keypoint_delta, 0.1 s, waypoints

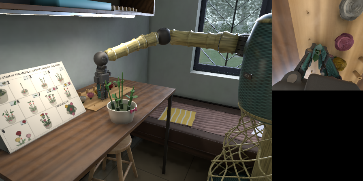R -198 459 1159, 1 100 0, -70 1 71, 19. Camera 493, 1 34 94, 100 -2 0

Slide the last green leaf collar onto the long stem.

R510470500486500513513500485
